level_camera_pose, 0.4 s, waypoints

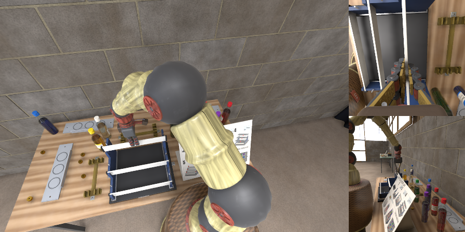R -211 745 430, 0 100 0, -20 0 98, 4. Base. Camera 1722, 0 77 63, 100 0 0
R447686357500600500480500598004 B500500500

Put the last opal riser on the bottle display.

R447694357500600501480499598000
